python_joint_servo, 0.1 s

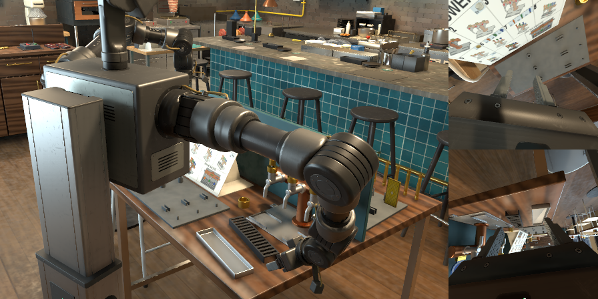R joints 72 104 -134 118 -7 22 -158, 224 -430 110, 37 65 -66, -91 41 -11, 84. L joints 113 23 -121 78 -73 25 -96, 610 261 312, 0 0 -100, -86 -51 0, 44. Torso joints 807. Base. Camera -696 -880 817, 76 54 -36, 59 -81 2
right.servo_j([1.263, 1.814, -2.340, 2.065, -0.118, 0.379, -2.752])
right.gripper.move(0.084)
left.servo_j([1.976, 0.404, -2.115, 1.369, -1.277, 0.438, -1.684])
left.gripper.move(0.044)
torso.move(0.807)
base.move(0.000, 0.000, 0.000)

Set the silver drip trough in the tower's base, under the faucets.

right.servo_j([1.102, 1.709, -2.315, 2.074, 0.060, 0.390, -2.729])
left.servo_j([1.980, 0.403, -2.117, 1.370, -1.277, 0.441, -1.683])
torso.move(0.805)
